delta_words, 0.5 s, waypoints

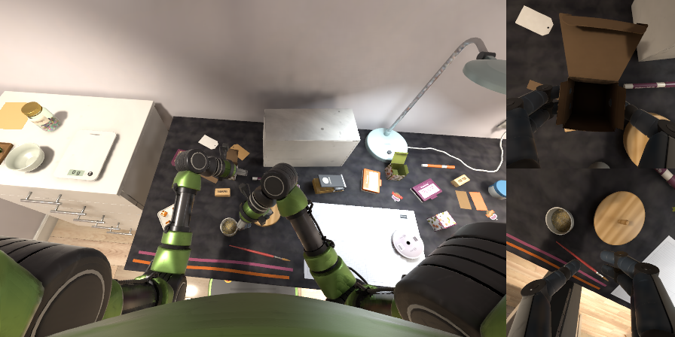R 1 723 190, 0 100 -1, 84 1 54, 29, tips 0 -23 145, 12 23 147, -12 23 147. L -93 778 400, 8 91 41, 98 0 -20, 50, tips 0 33 132, 12 -33 134, -12 -34 134. Base. Head 0 62. Camera 873, 0 89 46, 100 0 0

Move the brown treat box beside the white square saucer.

R left 6 up 3 near 8 tipaway 0 open 1t500500500i500500500m500500500 L left 5 up 3 near 8 tipaway 1 close 15t500497499i500503499m500503499 B415546560 E500500
